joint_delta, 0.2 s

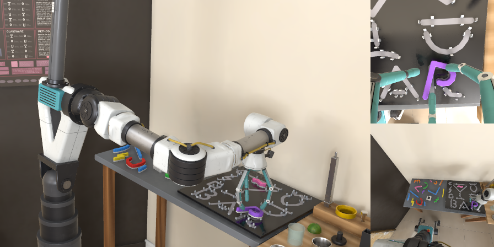R joints -8 81 19 92 -98 94 -56, 434 -555 53, 2 2 -100, -56 -83 -3, 61, tips 0 -35 199, 38 16 203, -30 18 199. Torso joints 267. Base. Camera -766 -1399 833, 67 66 -32, 71 -70 5

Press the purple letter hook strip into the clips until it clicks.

R500500504500502505499496t500500500i493502496m501499500 B500500500
